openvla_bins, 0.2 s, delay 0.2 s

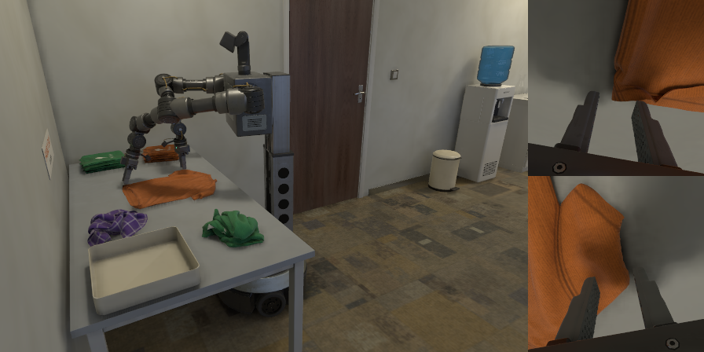R -444 -56 1942, 5 95 31, -47 -26 85, 35. L -692 21 1764, -31 94 11, 49 26 -83, 34. Base. Camera 1454, -2 -93 -36

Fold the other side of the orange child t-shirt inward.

128 128 128 128 128 128 81 128 129 127 128 128 128 79 128 128 128
